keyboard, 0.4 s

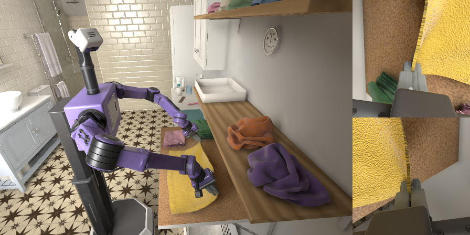R 151 684 562, 59 81 4, 81 -59 5, 6. L 127 685 961, 59 81 4, -81 59 -4, 3. Base. Camera 1647, -2 47 88, 100 3 0

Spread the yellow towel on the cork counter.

R> a52 r11 s6 l1 x1 L> a53 r11 s1 l1 x2
